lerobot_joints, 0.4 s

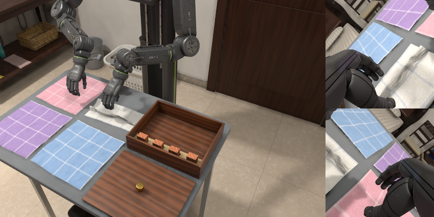R joints 38 26 -70 96 11 -66 62, 506 -45 65, 2 1 -100, 99 15 2, 41, tips 13 12 104, 18 66 106, 4 66 105, -10 66 102, -23 68 92. L joints 12 19 -29 101 8 -66 24, 508 126 64, 1 0 -100, -99 16 -1, 41, tips 13 -13 105, 18 -66 105, 4 -66 106, -10 -67 102, -23 -68 92. Torso joints 872. Base. Camera 1212 767 848, -65 -37 -66, -49 87 0
{"right_j1.pos": 38.1, "right_j2.pos": 26.4, "right_j3.pos": -70.3, "right_j4.pos": 96.5, "right_j5.pos": 11.2, "right_j6.pos": -66.4, "right_j7.pos": 62.1, "right_grip.pos": 51, "right_thumb_x.pos": 12.9, "right_thumb_y.pos": 12.5, "right_thumb_z.pos": 104.4, "right_index_x.pos": 17.6, "right_index_y.pos": 65.9, "right_index_z.pos": 105.5, "right_middle_x.pos": 3.7, "right_middle_y.pos": 65.7, "right_middle_z.pos": 105.5, "right_ring_x.pos": -10.5, "right_ring_y.pos": 66.3, "right_ring_z.pos": 102.4, "right_little_x.pos": -23.0, "right_little_y.pos": 68.2, "right_little_z.pos": 92.2, "left_j1.pos": 11.8, "left_j2.pos": 18.7, "left_j3.pos": -28.9, "left_j4.pos": 100.8, "left_j5.pos": 7.6, "left_j6.pos": -66.4, "left_j7.pos": 23.5, "left_grip.pos": 50, "left_thumb_x.pos": 12.7, "left_thumb_y.pos": -12.6, "left_thumb_z.pos": 104.7, "left_index_x.pos": 17.5, "left_index_y.pos": -65.7, "left_index_z.pos": 105.0, "left_middle_x.pos": 3.6, "left_middle_y.pos": -65.9, "left_middle_z.pos": 105.5, "left_ring_x.pos": -10.3, "left_ring_y.pos": -66.8, "left_ring_z.pos": 102.1, "left_little_x.pos": -23.2, "left_little_y.pos": -68.1, "left_little_z.pos": 91.9, "t1.pos": 872.4, "forward.pos": 0.0, "left.pos": 0.0, "turn_left.pos": 0.0}

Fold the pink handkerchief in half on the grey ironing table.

{"right_j1.pos": 35.5, "right_j2.pos": 41.6, "right_j3.pos": -68.6, "right_j4.pos": 105.0, "right_j5.pos": 15.4, "right_j6.pos": -60.7, "right_j7.pos": 61.0, "right_grip.pos": 51, "right_thumb_x.pos": 12.8, "right_thumb_y.pos": 12.7, "right_thumb_z.pos": 105.1, "right_index_x.pos": 17.6, "right_index_y.pos": 65.9, "right_index_z.pos": 105.6, "right_middle_x.pos": 3.8, "right_middle_y.pos": 65.8, "right_middle_z.pos": 105.5, "right_ring_x.pos": -10.1, "right_ring_y.pos": 65.8, "right_ring_z.pos": 102.0, "right_little_x.pos": -22.9, "right_little_y.pos": 68.2, "right_little_z.pos": 92.2, "left_j1.pos": 14.5, "left_j2.pos": 10.6, "left_j3.pos": -38.6, "left_j4.pos": 98.7, "left_j5.pos": -1.9, "left_j6.pos": -70.2, "left_j7.pos": 32.0, "left_grip.pos": 51, "left_thumb_x.pos": 12.7, "left_thumb_y.pos": -12.7, "left_thumb_z.pos": 104.7, "left_index_x.pos": 17.1, "left_index_y.pos": -65.3, "left_index_z.pos": 104.6, "left_middle_x.pos": 3.7, "left_middle_y.pos": -66.1, "left_middle_z.pos": 105.5, "left_ring_x.pos": -10.9, "left_ring_y.pos": -66.7, "left_ring_z.pos": 102.6, "left_little_x.pos": -22.8, "left_little_y.pos": -67.3, "left_little_z.pos": 92.0, "t1.pos": 871.9, "forward.pos": 0.0, "left.pos": 0.0, "turn_left.pos": 0.0}
